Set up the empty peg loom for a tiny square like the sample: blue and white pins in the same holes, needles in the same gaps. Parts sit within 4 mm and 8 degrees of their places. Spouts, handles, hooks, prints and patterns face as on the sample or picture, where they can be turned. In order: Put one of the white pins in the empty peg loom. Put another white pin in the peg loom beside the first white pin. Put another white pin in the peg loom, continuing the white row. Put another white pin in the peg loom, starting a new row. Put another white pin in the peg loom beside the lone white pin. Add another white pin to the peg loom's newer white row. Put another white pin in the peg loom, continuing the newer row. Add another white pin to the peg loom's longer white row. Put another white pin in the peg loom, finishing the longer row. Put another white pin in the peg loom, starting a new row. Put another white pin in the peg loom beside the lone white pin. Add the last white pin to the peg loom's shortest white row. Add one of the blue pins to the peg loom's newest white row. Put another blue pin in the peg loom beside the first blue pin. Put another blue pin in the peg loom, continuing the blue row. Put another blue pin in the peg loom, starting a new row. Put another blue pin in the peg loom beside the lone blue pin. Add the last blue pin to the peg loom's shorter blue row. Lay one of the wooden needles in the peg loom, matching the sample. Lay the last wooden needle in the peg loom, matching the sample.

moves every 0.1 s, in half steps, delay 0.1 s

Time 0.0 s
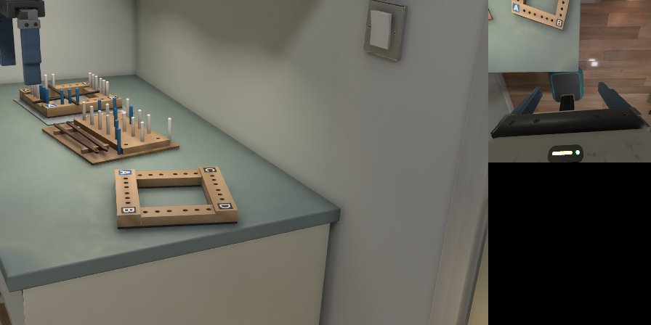C521 R427559467500600500554500416110e353454438

hold
R500504500
R500514500e500514500
R500526500e497530499
R500538500e497540499
R500548500e503542501
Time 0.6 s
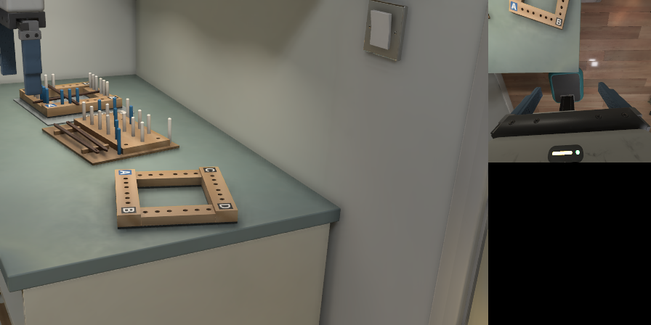C521 R427564467500600500554500416110e353457438

R500552500e506542501
R500548500e503542501
R500542500e500542500
R500540500e499542498
R500538500e497542499
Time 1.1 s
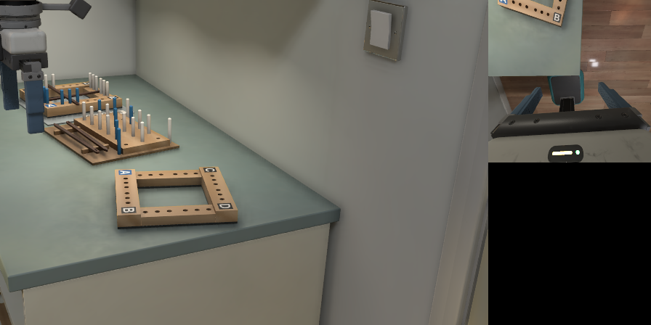C521 R427577467500600500554500416110e354468438

R500540500e500542500
R500542500e500540500
R500542500e500540500
R500540500e500540500
R500538500e499540498
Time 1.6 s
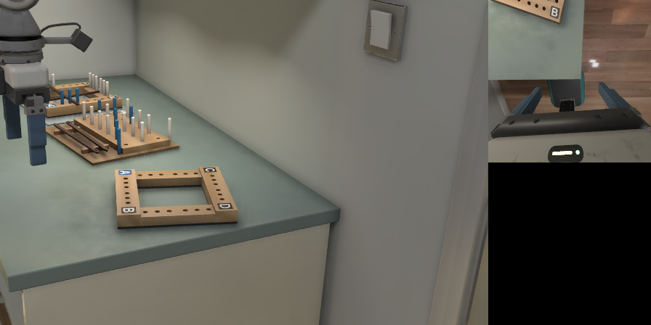C521 R427590467500600500554500416110e354482438

R500532500e494540499
R500520500e492534498
hold
hold
hold
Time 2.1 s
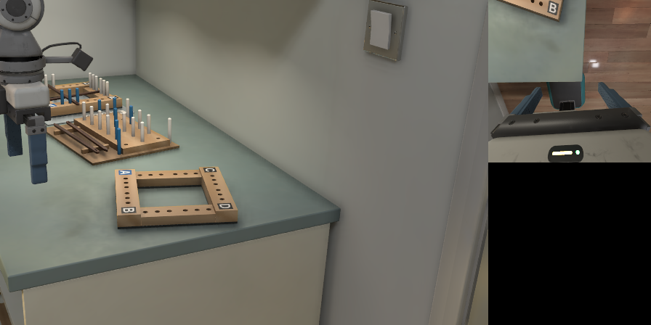C521 R427594467500600500554500416110e353489438

hold
hold
B501500500
B508500500
R500502500 B520500500
B531500500
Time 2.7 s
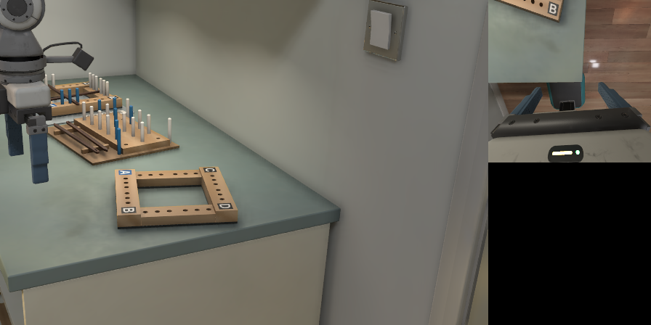C521 R429594468500600500554500416110e357489440

B537500500
B537500500
B532500501
B523500501
hold
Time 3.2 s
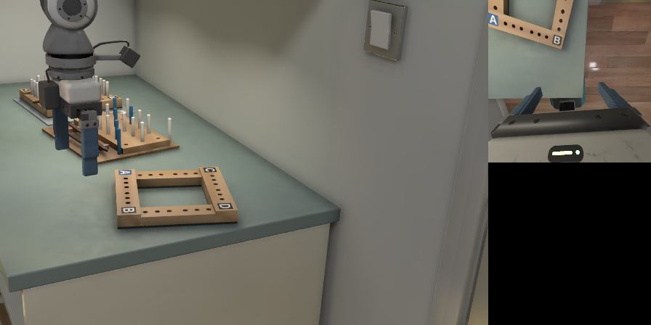C521 R444595477499600500554500416110e370489448

hold
hold
R507502536502496499460 B500500500
R515506574503490498460
R518506598504486495460
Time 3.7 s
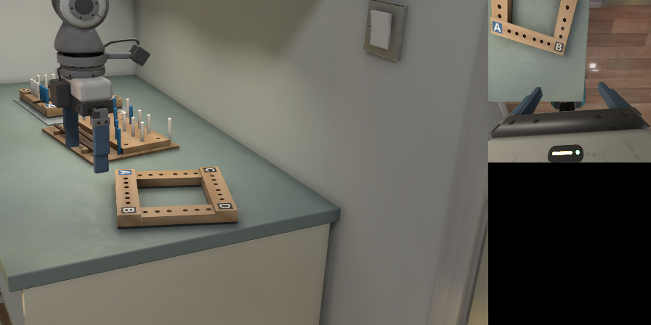C521 R446595481500600501555501417110e373489450

R521506606506484494460
R521506613507484496460
R521506613507484496460
R521508613507486496460
R521506613507486496460
